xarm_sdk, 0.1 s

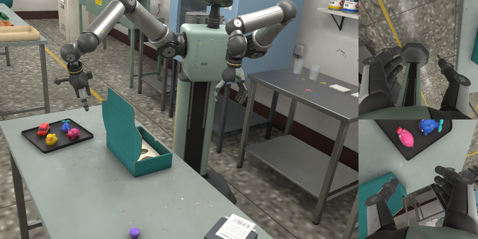R 346 -642 188, -27 19 -94, -96 -12 25, 79, tips 0 -54 145, 23 43 146, 0 43 146, -23 43 146. L 484 -42 236, 0 0 -100, 0 -100 0, 80, tips 0 54 146, 23 -43 147, 0 -43 147, -23 -43 147. Base. Camera 1841 -618 805, -87 23 -42, 22 97 8
right.set_servo_cartesian([345.5, -642.4, 187.9, 165.0, 12.5, -86.4])
right.set_gripper_position(533)
right.move_thumb(0.0, -53.8, 144.9)
right.move_index(23.0, 43.1, 146.4)
right.move_middle(0.0, 43.1, 146.4)
right.move_ring(-23.0, 43.1, 146.4)
left.set_servo_cartesian([484.2, -42.2, 236.0, -179.9, 0.1, 0.0])
left.set_gripper_position(536)
left.move_thumb(0.0, 54.0, 145.6)
left.move_index(23.0, -43.3, 146.9)
left.move_middle(0.0, -43.2, 146.9)
left.move_ring(-23.0, -43.2, 146.9)
base.move(0.0, 0.0, 0.0)

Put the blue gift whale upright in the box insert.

right.set_servo_cartesian([347.6, -658.8, 167.5, 170.9, 15.6, -63.9])
right.set_gripper_position(452)
right.move_thumb(0.0, -43.8, 144.9)
right.move_index(23.0, 38.1, 146.4)
right.move_middle(0.0, 38.1, 146.4)
right.move_ring(-23.0, 38.1, 146.4)
left.set_servo_cartesian([484.1, -41.8, 236.0, -179.9, 0.1, 0.0])
left.set_gripper_position(407)
left.move_thumb(0.0, 44.0, 145.6)
left.move_index(23.0, -31.3, 146.9)
left.move_middle(0.0, -31.2, 146.9)
left.move_ring(-23.0, -31.2, 146.9)
base.move(0.1, 0.0, 0.0)
